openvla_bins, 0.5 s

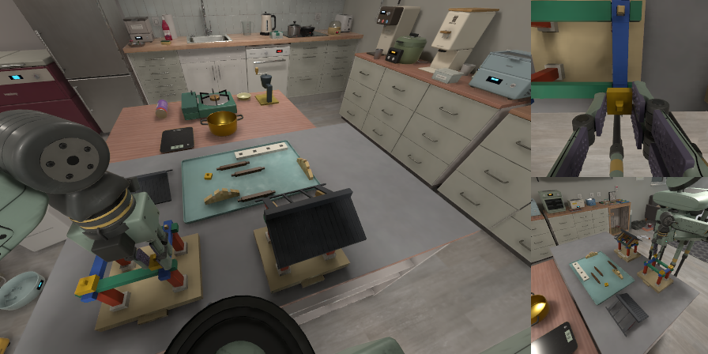R -207 150 355, 0 71 70, 96 -20 20, 25. Base. Camera 1336, 0 -72 -70

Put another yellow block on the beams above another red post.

128 135 135 128 128 128 35 128 128 128
